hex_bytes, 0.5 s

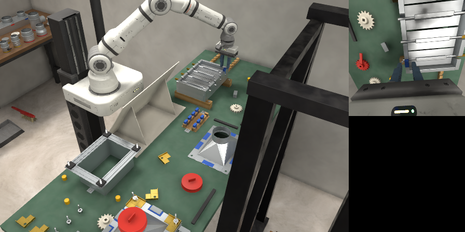R 263 908 1508, 0 100 1, -84 0 54, 26. Base. Camera 1051, -1 64 77, 100 1 0

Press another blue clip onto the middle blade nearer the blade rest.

C1F75C6CC81181881EBCE800800800
